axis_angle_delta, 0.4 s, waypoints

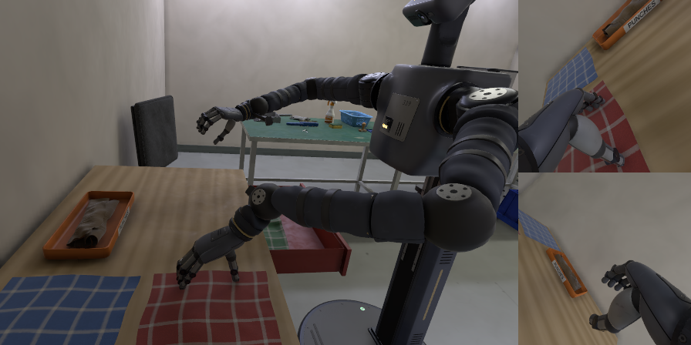R 617 -264 1004, 61 17 -77, 61 53 60, 60, tips 15 9 124, 21 84 125, 4 84 125, -13 84 122, -28 87 109. L 620 215 815, 1 0 -100, -100 4 -1, 96, tips 15 8 124, 21 -103 125, 4 -103 125, -13 -103 121, -28 -101 104. Base. Camera 650 769 1279, -19 -91 -36, -98 17 9

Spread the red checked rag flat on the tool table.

right position: -0.3 -5.1 -4.4; rotation: -0.11 0.70 -0.71 21.6; gripper: 6.0; thumb: 0.0 -0.1 0.0; index: 0.0 0.0 -0.1; middle: 0.0 0.0 0.0; ring: 0.0 0.0 0.0; little: 0.0 0.0 0.0
left position: 0.0 0.0 0.0; gripper: 9.6; thumb: 0.0 0.0 0.0; index: 0.0 0.1 0.0; middle: 0.0 0.1 0.0; ring: 0.0 0.0 0.0; little: 0.0 -0.1 -0.1
base: 0.0 0.0 0.0
